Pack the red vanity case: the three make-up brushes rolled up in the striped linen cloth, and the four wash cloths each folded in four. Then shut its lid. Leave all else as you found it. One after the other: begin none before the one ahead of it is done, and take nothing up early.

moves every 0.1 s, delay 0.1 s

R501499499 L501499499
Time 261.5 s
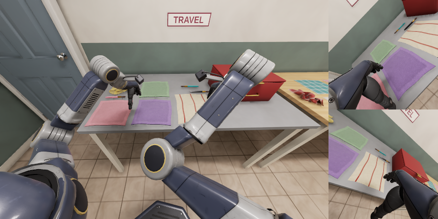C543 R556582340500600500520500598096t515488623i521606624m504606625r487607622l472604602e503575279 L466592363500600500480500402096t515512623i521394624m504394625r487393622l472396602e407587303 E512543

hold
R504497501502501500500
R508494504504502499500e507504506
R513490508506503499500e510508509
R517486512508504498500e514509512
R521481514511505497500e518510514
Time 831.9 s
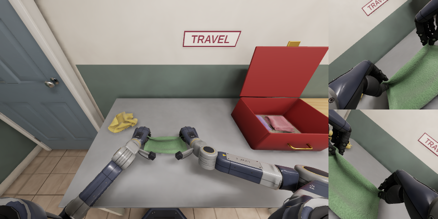C542 R531643343490590543478455587000t516539625i523554627m503552626r488547622l473549610e615600270 L480643343511590543478545413000t516464625i522448626m503452626r487453622l472451609e417632243 E500542

R500508500495501499500e498493511 L500508500496500501500
R499507499495500499500e498495509 L500507499496500501500
R500506498496500499500e499496506 L500506498496500501500
R500504494497500499500 L500504495496500501500
R500502491497500499500 L499502491497500501500
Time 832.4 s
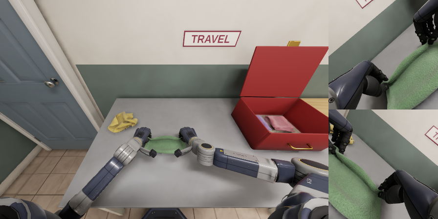C542 R531647342491593536478463590000t516539625i523554627m503552626r488547622l473549610e615597274 L480647342509593535477537410000t516464625i522448626m503452626r487453622l472451609e417632246 E500542

R500501490497500499500 L500500489498500501500
R500500489498500499500 L500500489498500501500
R500500489498500499500 L500500490497500501500
R500500490498500499500 L499500491
R499499493498500500500 L500500492498500500500
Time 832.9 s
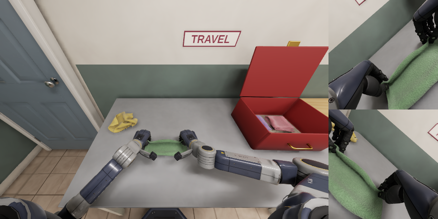C542 R531647337493595531477468592000t516539625i523553627m503552626r488547622l473549610e615596273 L480648337508595532477532408000t516464625i522449626m503452626r487453622l472451609e416632244 E500542

R499499495 L500499494
R500500497
R500500498
hold
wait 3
R500493499499500499500 L500493499
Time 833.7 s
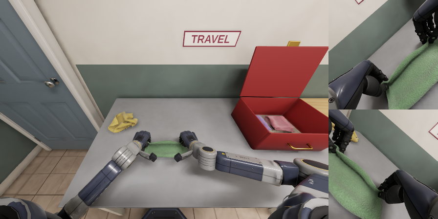C542 R531647335493595530478469592000t516539625i523553627m503552626r488547622l473549610e616596273 L480647336508595530477531408000t516464625i522449626m503452626r487453622l472451609e416632244 E500542

R500486500 L499486499499500501500
R500479501499500500500e502483509 L499480500498500501500
R501475501498500500500 L499475500
R500474501498500499500 L499474501498500500500
R499473501 L499473501
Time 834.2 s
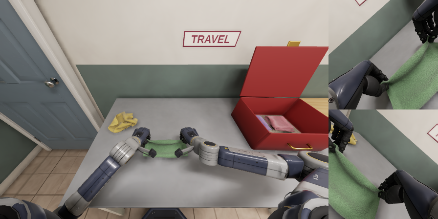C542 R531638336494596528477472593000t516539625i523553627m503552626r488547622l473549610e617587277 L480638336507596528477529407000t516464625i522449626m503452626r487453622l472451609e417631252 E500542

R500473502499500500500 L499473502499501501500
R500474504e501478508 L500474503
R500474505 L500474504
R499473505 L500474505
R499474506499500500500 L500474506499500500500
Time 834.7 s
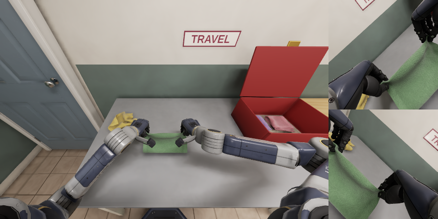C542 R531623338494596526477473594000t516539625i523553627m503552626r488547622l473549610e617577281 L479623338506596526476527407000t516464625i522449626m503452626r487453622l472451609e415625267 E500542

R500474507 L500474507
R500474507e498479505 L500474508
R500474507 L499474507
R500474507 L499474507
R500475507 L500475507
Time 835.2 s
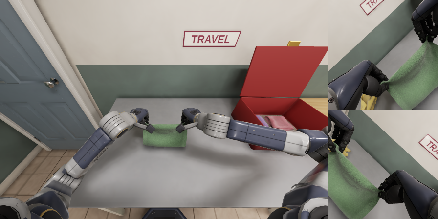C542 R531609342494597525477474594000t516539625i523553627m503552626r488547622l473549610e617567283 L480609342506597525476526407000t516464625i522449626m503452626r487453622l472451609e414615281 E500542

R500475508 L500475507
R500475508e497482503 L500475508e498478520
R500475508 L500475509
R499475508 L499476508
R499480506 L500481506
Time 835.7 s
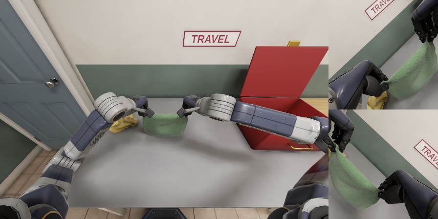C542 R531595347494597525477474594000t516539625i523553627m503552626r488547622l473549610e615558285 L480595347506597525476526407000t516464625i522449626m503452626r487453622l472451609e414604292 E500542

R500487504 L500486504
R500493502 L500493502
L500498500
hold
R500500499
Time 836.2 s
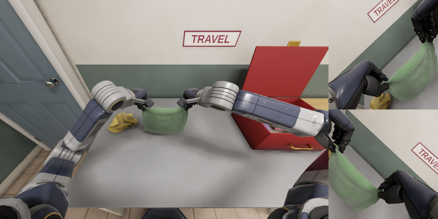C542 R531590349494597525477474594000t516539625i523553627m503552626r488547622l473549610e614557285 L480591349506597525476526407000t516464625i522449626m503452626r487453622l472451609e415601294 E500542

hold
hold
hold
hold
hold
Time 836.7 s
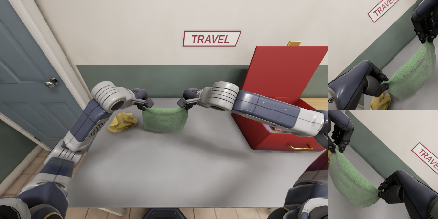C542 R531591349494596526477474594000t516539625i523553627m503552626r488547622l473549610e614557285 L480591349506597525476526407000t516464625i522449626m503452626r487453622l472451609e415601294 E500542

L499500499
hold
hold
hold
hold
